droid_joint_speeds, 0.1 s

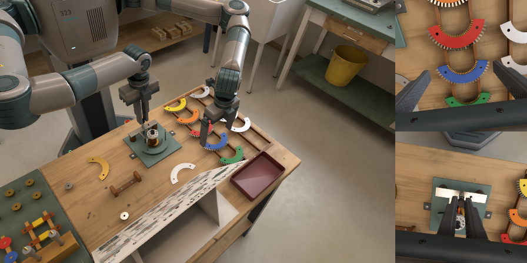R joints 94 17 -96 117 -89 84 -81, 470 1 95, 0 0 -100, -1 100 0, 15. L joints 90 33 -98 88 -90 82 -126, 671 197 53, 0 0 -100, 0 100 0, 128. Torso joints 649. Base. Camera 1067 -339 821, -44 48 -76, 66 75 9

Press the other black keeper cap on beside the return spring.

[-0.03, -0.01, -0.02, 0.01, -0.03, -0.01, 0.02, 1.00, 0.00, 0.00, 0.00, 0.00, 0.00, 0.00, 0.00, 0.00, 0.000, 0.000, 0.000, 0.00]
